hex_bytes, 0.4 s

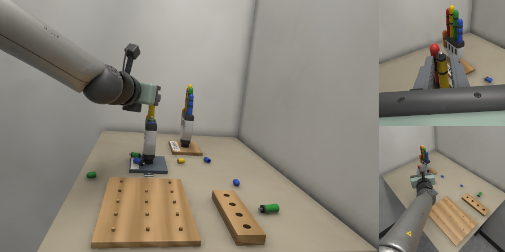R -93 88 757, 31 18 93, 95 0 -32, 23. Base. Camera 281, 2 20 98, 100 -10 0

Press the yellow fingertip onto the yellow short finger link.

9CD89579E7AE7C1814CA6800800800
